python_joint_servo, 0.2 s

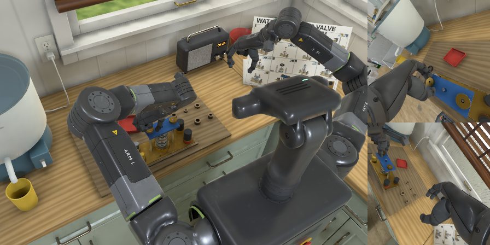R joints 90 67 -64 106 -88 79 -172, 457 -292 302, 0 -1 -100, 85 52 0, 52, tips 15 13 124, 24 80 125, 6 81 125, -10 40 66, -22 39 60. L joints 111 9 -116 96 -96 93 -42, 467 54 155, -1 -1 -100, -59 -81 1, 30, tips 15 -25 124, 24 -69 125, 7 -71 125, -10 -41 57, -22 -41 51. Torso joints 357. Base. Camera -178 337 994, 55 -36 -75, -50 -87 5
right.servo_j([1.577, 1.173, -1.109, 1.855, -1.542, 1.378, -2.997])
right.gripper.move(0.052)
right.move_thumb(0.015, 0.013, 0.124)
right.move_index(0.024, 0.080, 0.125)
right.move_middle(0.006, 0.081, 0.125)
right.move_ring(-0.010, 0.040, 0.066)
right.move_little(-0.022, 0.039, 0.060)
left.servo_j([1.936, 0.151, -2.019, 1.680, -1.682, 1.620, -0.738])
left.gripper.move(0.030)
left.move_thumb(0.015, -0.025, 0.124)
left.move_index(0.024, -0.069, 0.125)
left.move_middle(0.007, -0.071, 0.125)
left.move_ring(-0.010, -0.041, 0.057)
left.move_little(-0.022, -0.041, 0.051)
torso.move(0.357)
base.move(0.000, 0.000, 0.000)

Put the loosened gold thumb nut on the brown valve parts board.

right.servo_j([1.577, 1.172, -1.110, 1.854, -1.542, 1.378, -2.997])
right.move_thumb(0.015, 0.014, 0.124)
right.move_index(0.024, 0.080, 0.126)
right.move_middle(0.006, 0.080, 0.125)
right.move_little(-0.021, 0.039, 0.060)
left.servo_j([1.971, 0.295, -2.040, 1.885, -1.908, 1.390, -1.070])
left.gripper.move(0.032)
left.move_thumb(0.015, -0.023, 0.124)
left.move_ring(-0.010, -0.041, 0.059)
left.move_little(-0.022, -0.040, 0.053)
